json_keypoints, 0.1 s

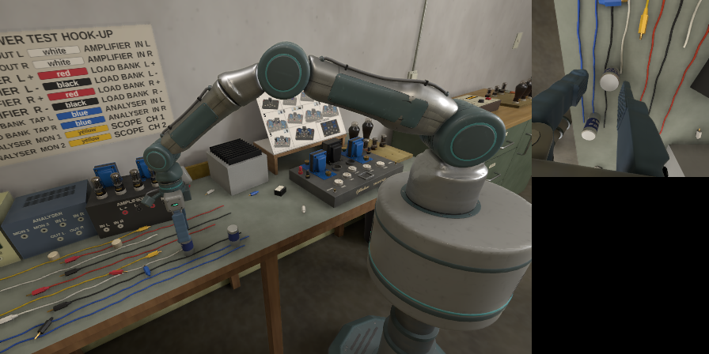R 604 419 72, 1 0 -100, 88 -47 1, 50. Base. Camera -43 697 589, 61 -62 -49, -74 -67 -7
{"arm": {"points": [602.9, 418.9, 191.6, 573.5, 435.2, 71.3, 634.9, 402.2, 72.0]}, "base": [0.0, 0.0, 0.000]}

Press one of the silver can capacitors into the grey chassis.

{"arm": {"points": [602.5, 416.8, 191.9, 573.1, 433.1, 71.5, 634.5, 400.1, 72.3]}}
